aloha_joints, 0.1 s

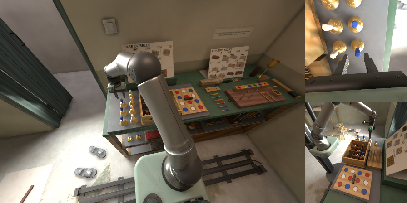R joints -23 38 7 86 -6 57 33, 552 277 134, 0 -1 -100, 0 100 -1, 40. Torso joints 517. Camera 8 137 703, 62 -12 -77, -18 -98 0
[-0.409, 0.661, 0.129, 1.499, -0.099, 0.994, 0.568, 0.36, 0.517]

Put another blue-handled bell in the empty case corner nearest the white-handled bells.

[-0.416, 0.672, 0.130, 1.496, -0.099, 0.980, 0.574, 0.36, 0.517]
